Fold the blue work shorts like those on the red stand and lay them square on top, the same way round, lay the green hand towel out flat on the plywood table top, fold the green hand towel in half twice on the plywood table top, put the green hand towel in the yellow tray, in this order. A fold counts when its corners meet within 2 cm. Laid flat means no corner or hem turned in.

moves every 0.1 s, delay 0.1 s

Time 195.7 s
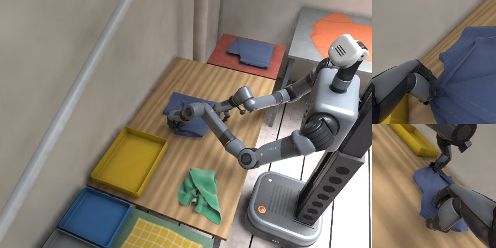C549 R545801520494600501401494510037t517520623i526574625m506574625r485574621e650783554 L487800512494600503585507448000t517462623i524445624m506446625r487452621e570765431

R499503500
hold
hold
hold
R500502500
R500504500
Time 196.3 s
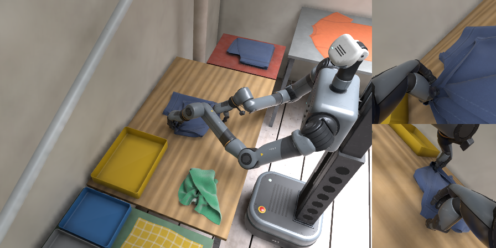C549 R545802520494600501401494510037t517520623i526574625m506574625r485574621e650783553 L487800512494600503585507448000t517462623i524445624m506446625r487452621e570765431

R500506500
R500507500
R500507500
R501506500
R500505500r500500499 L499501500
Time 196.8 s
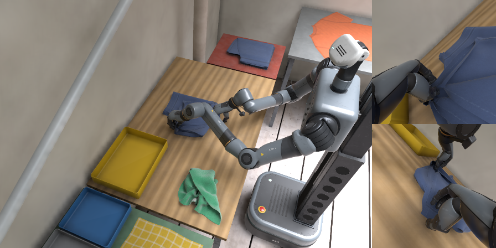C549 R545804520493600501401493511037t517520623i526574625m506574625r485574621e650783553 L487799512494600503585507448000t517462623i524445624m506446625r487452621e570765431

R500504500i500499500
hold
hold
Rt501499501m500501500
Rr500500501
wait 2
R500504500t500505500i500495500m500496500r500495500
R499504500
R498504501t500506500i499495500m500496500r500494500
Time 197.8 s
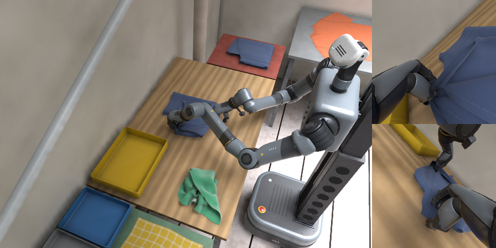C549 R545804520494600501401494510035t517521624i526572625m506573624r485573621e650783553 L487800512494600503585507448000t517462623i524445624m506446625r487452621e570765431

R497503501t501507500i499495500m500496501r500495500
R497503501i499495500m500496501r500495500
R497503501t501506500i499494500m500495500r501494500
R497503501t500507500i499494500m500494500r500494500
Ri499494500m500494500r501494500
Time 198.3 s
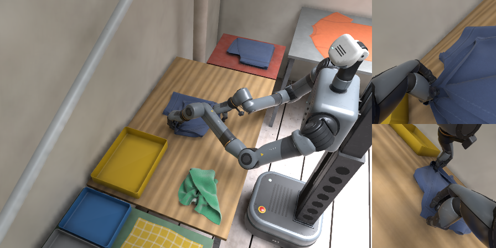C549 R544804520494600500401494510022t517526624i525564625m506566625r486564621e649783553 L487800512494600503585507448000t517462623i524445624m506446625r487452621e570765431

R498503501t500507499i499494500m500495500r501494500
R497504501t500508499i499494499m500494499r501494500
R497504501t500508499i499493499m500494499r501494500
R498503501i499494500m500495500r501494500
Rt501505500i500495500m500495500r501494499
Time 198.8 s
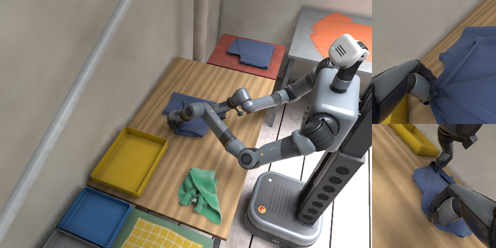C549 R542804520494600501401494510005t516535624i524555625m506558624r487555621e648782553 L487800512494600503585507448000t517462623i524445624m506446625r487452621e570765431

R499504500t501505500i499494499m500495500r501494499
Rt501502500m500495500
Rm500495500
R500504500m500494500
Rt502513497i499493498m500498499
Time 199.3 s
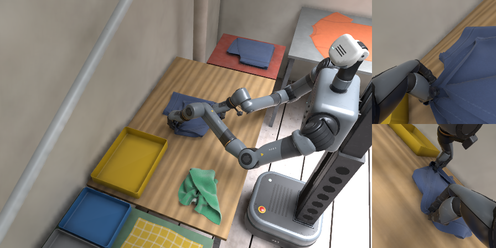C549 R542804520494600501401494510000t516535625i524551625m506552625r487547621e648782553 L487800512494600503585507448000t517462623i524445624m506446625r487452621e570765431

Rt504528489i499485494m500494496
R501504500t506541480i498478489m500490493
Rt507543477i498475487m500488493
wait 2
R500499500
R500497500501501500500
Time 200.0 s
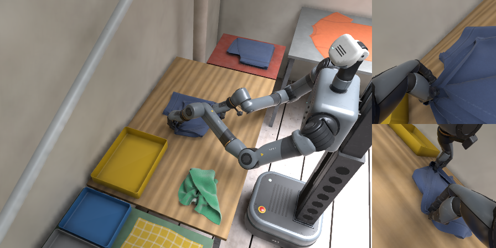C549 R542803520494600501401494511000t516537624i524551625m506552625r487547621e648782553 L487800512494600503585507448000t517462623i524445624m506446625r487452621e570765431

R499494501501503500500
R499489501501504500500
R498485501501505501500t508532481
R497484503501506501500
R495485505501507501500
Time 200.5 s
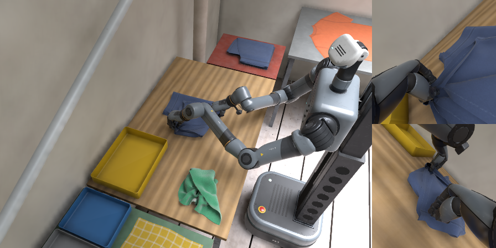C549 R541798521493600503402493517000t514546622i523547624m506552624r487547621e646782552 L487800512494600503585507448000t517462623i524445624m506446625r487452621e570765431

R494486506500507501500
R494488506500507502500t506518492i499491495m500493497r500504500
R494490506500506502500
R495493505500504501500t506520491m500492496
R496495504500503500500t506519491
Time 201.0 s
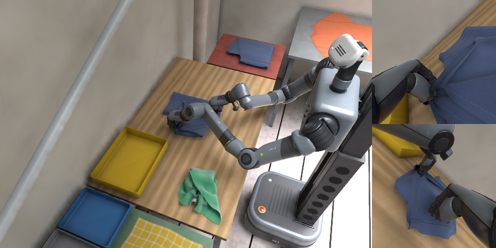C549 R538792524491600504405490529000t514546622i524549624m506552625r487551620e642781550 L487800512494600503585507448000t517462623i524445624m506446625r487452621e570765431

Rt504515493i499492496m500494497
Rt503509495i500495497m500496498
R500500500t502503498i500498499m500498499
Rt501498500i500502501m500500501
Rt501498500i500502501m500501501
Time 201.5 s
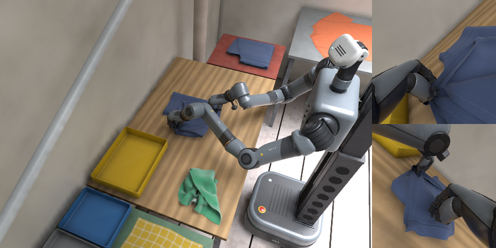C549 R537791525491600504405491531000t514544622i524550624m506552625r487551621e640780550 L487800512494600503585507448000t517462623i524445624m506446625r487452621e570765431

R501500498500501500500t500491501i501509502m500508502r499508502
R503501497500503500500t500477502i502518503m500518502r498519502
R505501494500505500500t500469501i503530501m500525500r498523501
R505501492499507499500t501475500i502523499r498522499
R506501491499508499500t501487499i501514498m500514498e497500495
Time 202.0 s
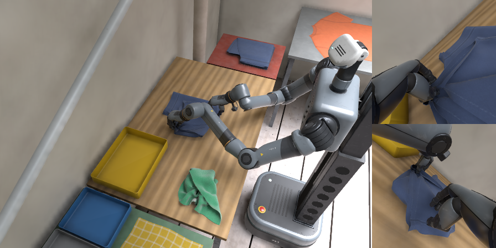C549 R539791523492600504407491536039t515518624i526575627m506573627r485572622e640781548 L487800512494600503585507448000t517462623i524445624m506446625r487452621e570765431

R507502491499508499500r499507499e496499498
R508503491499508498500t501499500e496499498
R508504490498508498500e496499497
R507505491499508498500r500501500e497498498
R506505492499507499500t501501500i500499499m500499499e497498499
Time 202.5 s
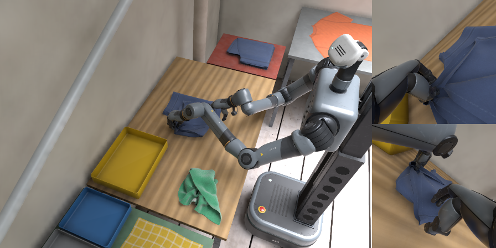C549 R543793518495600502414494550056t516510623i527583625m506583625r484582621e639781546 L487800512494600503585507448000t517462623i524445624m506446625r487452621e570765431

R504504494499505499500e497498502
R503503496499503499500t501501501e497498503
R501502498e498498502
hold
hold
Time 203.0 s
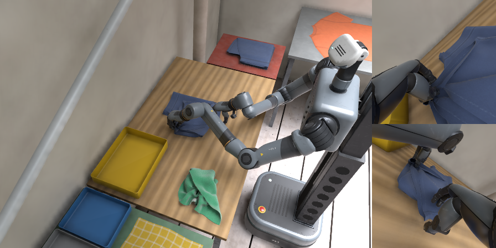C549 R544794516496600502417496556054t517511624i527582624m506582624r484582621e638780547 L487800512494600503585507448000t517462623i524445624m506446625r487452621e570765431

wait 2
R500501500
R500503500
R500503500
R500503500
R500503500
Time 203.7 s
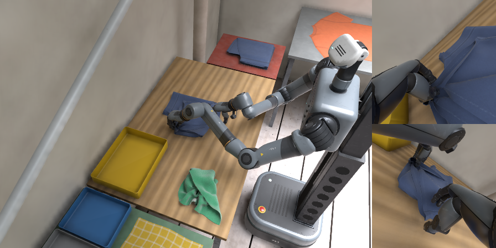C549 R544795516497600502417496556054t517511624i527582624m506582624r484582621e638780547 L487800512494600503585507448000t517462623i524445624m506446625r487452621e570765431

R500504500
R500503500
R500503500
hold
hold
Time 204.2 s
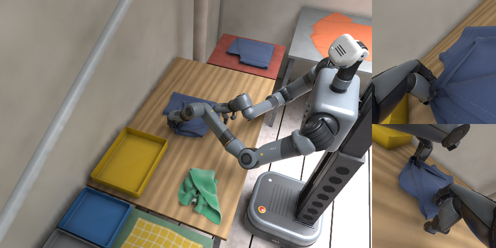C549 R544797516497600502417496556054t517511624i527582624m506582624r484582621e638780547 L487800512494600503585507448000t517462623i524445624m506446625r487452621e570765431

hold
R499500501501502500500
R498501501501503500500
R496502500500505500500e494498499
R496503501500506500500e492496500
R496505501501507500500e493496501
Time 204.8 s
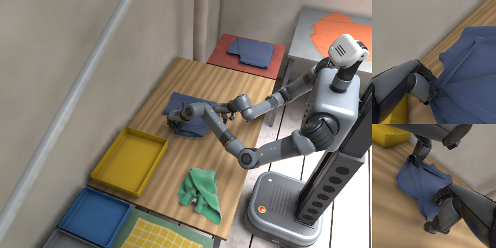C549 R543798516497600502420496559054t517511624i527582624m506582624r484582621e637780546 L487800512494600503585507448000t517462623i524445624m506446625r487452621e570765431

R496506501501507500500e493496500
R497507501500505500500e496498500
R499506501500503500500
R500505500500502500500
R500504500
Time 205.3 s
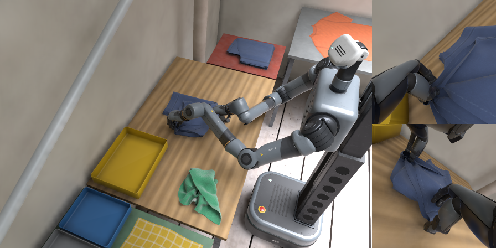C549 R541801517497600504426495567054t517511624i527582624m506582624r484582621e634778546 L487800512494600503585507448000t517462623i524445624m506446625r487452621e570765431

R500502500500501500500
hold
hold
R500501500i500500501
R500502500
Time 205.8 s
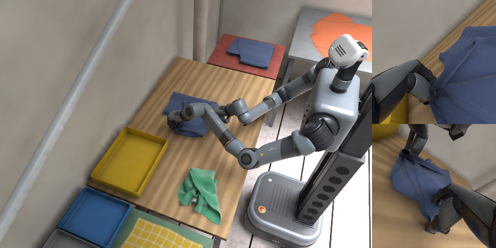C549 R541802517497600504427495568054t517511624i527582624m506582624r484582621e634779546 L487800512494600503585507448000t517462623i524445624m506446625r487452621e570765431

R500503500
R500503500
hold
R500502501
hold
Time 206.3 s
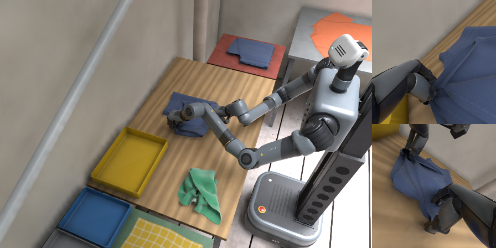C549 R541803517497600504427495568054t517511624i527581625m506582624r484582621e635779546 L487800512494600503585507448000t517462623i524445624m506446625r487452621e570765431

R500502500i500501499
R500502500
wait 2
R499501501t500504499i500495500m500496500r500495500
Rt500504500
R499501502t500504500i500495501m500496501r500495500
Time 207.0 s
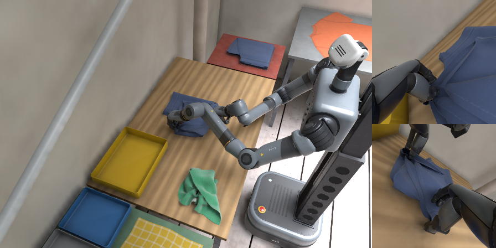C549 R541803517497600504427495568052t517512624i527581624m506581624r484581621e635779546 L487800512494600503585507448000t517462623i524445624m506446625r487452621e570765431

R498501502t500504500i500495500m500496500r500495500
Rt500504500m500495500r500495500
R499502501t500504500i500495500m500495500r500495500
R498503501t500504500m500495500r500495500
R498502502t500504500i500496500m500495500r500494500
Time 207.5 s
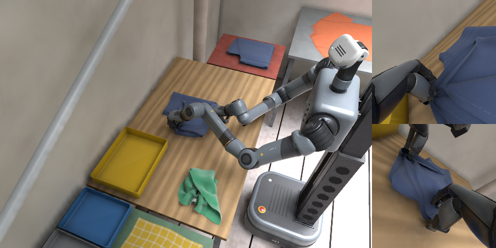C549 R541803518497600504427495568039t517518624i526574624m506574624r485573621e634779546 L487800512494600503585507448000t517462623i524445624m506446625r487452621e570765431

Rt500504500i500495500m500495500r500494500
R499503501t500505500m500495500r501494500
R498503502t499505500i500495500m500495500r501494500
Rt499505500i500495500m500495500r501494500
R499503501t500505500i500495500m500495500r501494500
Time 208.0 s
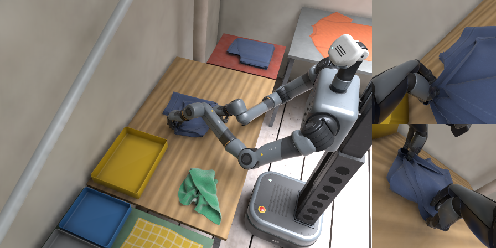C549 R540803519496600504427495568027t517524624i525569625m506567625r486564621e634778546 L487800512494600503585507448000t517462623i524445624m506446625r487452621e570765431

R499503501t500505500i500495500m500495500r501494500
R499503502t500506500i499495500m500495500r501494500
R499504502t500506500i499494500m500495500r501494500
R499504502t500506500i499494500m500495500r501494499
R499503501t500506500i499493500m500495500r501494499
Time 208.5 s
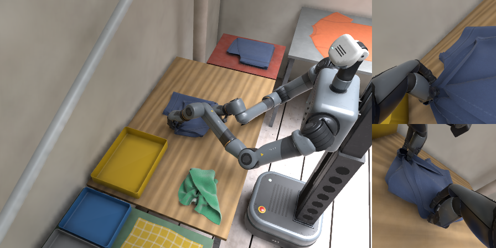C549 R539803519496600504427495568012t517532624i525563625m506559625r487555622e634778546 L487800512494600503585507448000t517462623i524445624m506446625r487452621e570765431

R499504501t500506500i499493500m500495500r500495500
R500504501t500506500i499492499m500494500
Rt500506500i500497499m500494500
R501504500t500507499m500494499
R501503500t501511497i499492498m500496498
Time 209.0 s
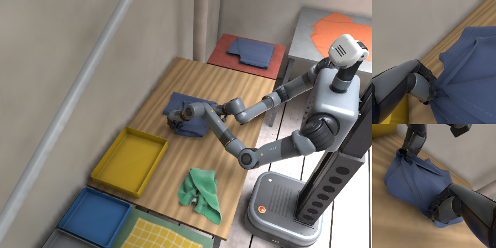C549 R538803520496600504427495568000t517538625i524557626m506553626r487548621e633778546 L487800512494600503585507448000t517462623i524445624m506446625r487452621e570765431

Rt503525489i499483494m500492495
Rt505538480i498475489m500488493
Rt507541476i498475487m500486492
Rt507540477i498475488
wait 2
R500499500500500500500
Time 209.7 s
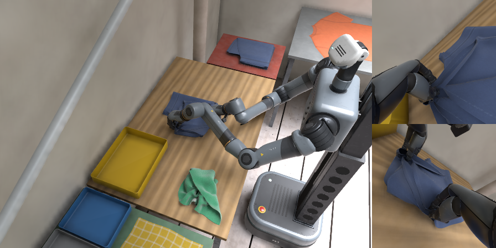C549 R538803520497600504427495568000t516541624i524554625m506552625r487548621e633778546 L487800512494600503585507448000t517462623i524445624m506446625r487452621e570765431

R501496501500499501500
R501492502
R501488503499499502500
R499485504500499502500
R498484505501499502500
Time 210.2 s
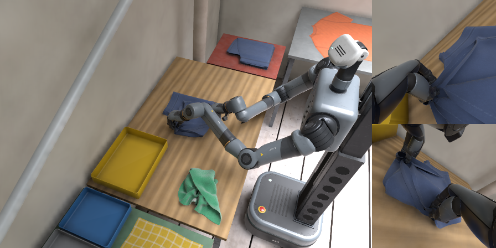C549 R538800520495600503426494567000t516541624i524553625m506552625r487548621e634778547 L487800512494600503585507448000t517462623i524445624m506446625r487452621e570765431

R495484506
R494485508500500501500
R493486509501500502500
R492488509501501502500
R491489510
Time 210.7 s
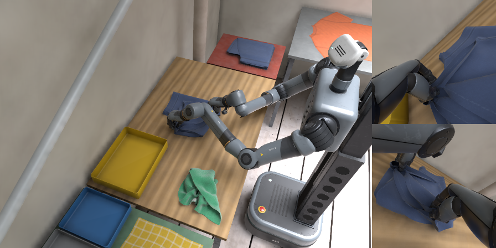C549 R536792524492600504426491567000t516541624i524553625m506552625r487548621e632776549 L487800512494600503585507448000t517462623i524445624m506446625r487452621e570765431

R491489510500502502500
R491490511501502502500
R490491512501502502500
R489492511500502502500
R489493511500502502500e493493505
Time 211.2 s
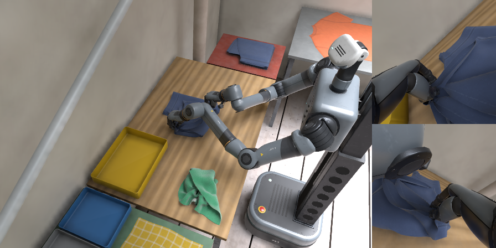C549 R531786530489599506429488569000t516541624i524553625m506552625r487548621e629773550 L487800512494600503585507448000t517462623i524445624m506446625r487452621e570765431

R490494511501502501500
R491496510501502501500
R492497507
R494498505500501501500
hold
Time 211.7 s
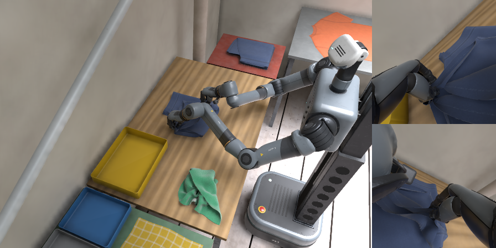C549 R525784536487599507431486571000t516541624i524553625m506552625r487548621e626770552 L487800512494600503585507448000t517462623i524445624m506446625r487452621e570766431

hold
hold
hold
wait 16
R498500503
R495500505500501501500
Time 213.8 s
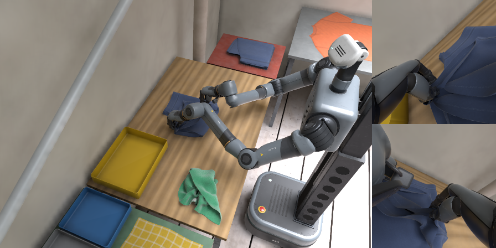C549 R525783536486599507432486572000t516541624i524553625m506552625r487548621e625770552 L487800512494600503585507448000t517462623i524445624m506446625r487452621e570766431

R492500508
R490500510500502502500
R489501513501502503500
R488501514501503503500
R487501515500503502500
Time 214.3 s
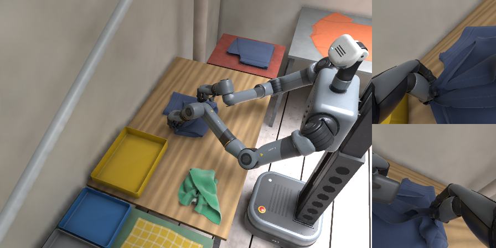C549 R520784541484598508434484573000t516541624i524553625m506552625r487548621e624769552 L487800512494600503585507448000t517462623i524445624m506446625r487452621e570766431

R486501514500503502500
R487502513501502503500
R487503513501502503500
R488505514500503502500
R488508513500503502500
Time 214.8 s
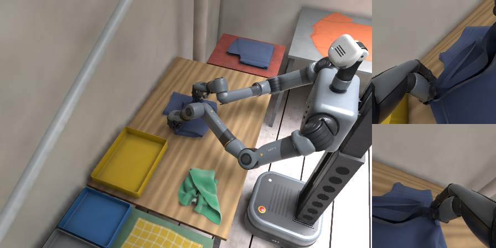C549 R513785549481598510438480576000t516542624i524553625m506552625r487548621e621766553 L487800512494600503585507448000t517462623i524445624m506446625r487452621e570766431

R489510512500503502500
R489511512500503502500
R490512511500503502500
R491513510500503501500
R492513508
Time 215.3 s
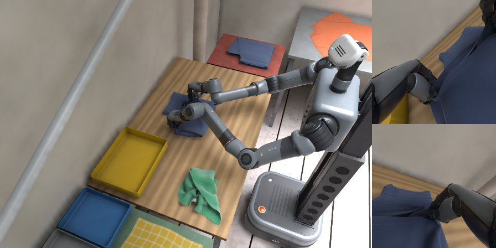C549 R507790556478597510443479580000t515542624i524553625m506552625r487548621e619764551 L487800512494600503585507448000t517462623i524445624m506446625r487452621e570766431

R493512507500502501500e496495500
R496510505
R498508504
R499505502499501500500
hold
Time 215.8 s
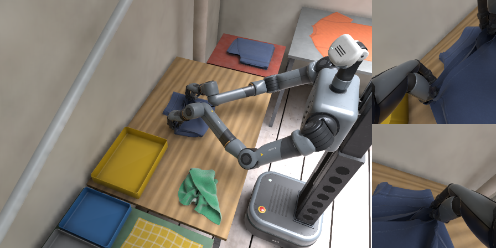C549 R504796560478597511446478581000t515542624i524553625m506552625r487548621e617762551 L487800512494600503585507448000t517462623i524445624m506446625r487452621e570765431

R500499500500500500500
hold
hold
R500501500
R500502500
R500503500
